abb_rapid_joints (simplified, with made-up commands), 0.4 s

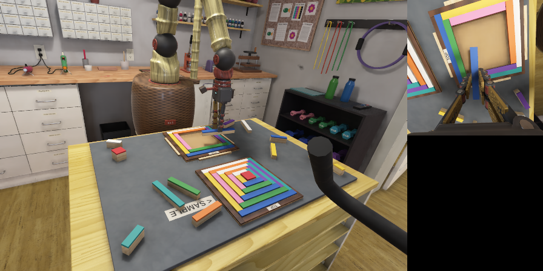R joints -17 9 41 100 5 29 -76, 489 151 958, 0 5 -100, -100 4 0, 18. Torso joints 309. Base. Camera 1253 -233 1322, -83 34 -44, 34 94 9
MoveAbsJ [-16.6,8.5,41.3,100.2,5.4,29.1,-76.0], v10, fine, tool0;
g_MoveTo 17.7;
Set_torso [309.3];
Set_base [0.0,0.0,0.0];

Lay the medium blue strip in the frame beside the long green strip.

MoveAbsJ [-9.7,11.9,41.7,96.9,4.6,28.9,-93.7], v200, fine, tool0;
g_MoveTo 12.7;
